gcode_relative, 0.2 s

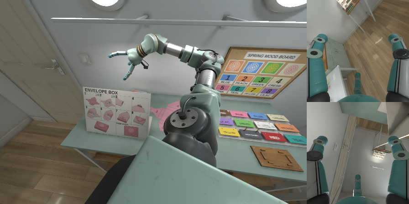R 510 -515 356, 79 22 -58, -12 97 21, 142, tips 0 -82 147, 71 41 147, -71 41 147. L 228 592 469, 83 23 -51, 15 -97 -19, 142, tips 0 82 147, 71 -41 147, -71 -41 147. Base. Head -62 44. Camera 62 -74 631, 34 -64 -69, -88 -47 0

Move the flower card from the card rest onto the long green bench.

T1 G91 G1 X-4.2 Y-14.1 Z-13.0 A0.2 B1.9 C-1.5 S142.1
T1 M100 (thumb) 0.0 5.0 0.0
T1 M100 (index) -4.0 -2.0 0.0
T1 M100 (middle) 4.0 -2.0 0.0
